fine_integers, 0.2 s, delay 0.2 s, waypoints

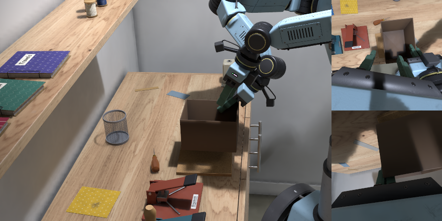R 479 -162 143, 51 -51 -70, 71 70 0, 2. L 549 -60 250, 25 -35 -90, -90 -44 -8, 60. Camera 1313 828 893, -46 -73 -50, -82 56 -7
47880,-16232,14328,9160,21922,-3813,246,54860,-5980,24993,24517,-15660,6188,5990

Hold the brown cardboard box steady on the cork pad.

47863,-16233,14402,9175,21895,-3804,28,56736,-6640,20905,26497,-11357,6791,5990
